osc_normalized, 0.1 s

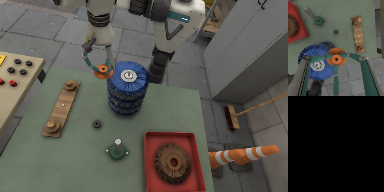R 417 -241 321, 0 0 -100, -56 -83 0, 29, tips 0 -20 199, 19 11 199, -18 11 199. Base. Camera 785 -73 782, -54 3 -84, -22 96 17

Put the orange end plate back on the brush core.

[-0.054, 0.104, 0.035, 0.000, 0.000, 0.000, 0.84, 0.000, 0.000, 0.000, 0.000, 0.000, 0.000, 0.000, 0.000, 0.000, 0.000, 0.000, 0.000]
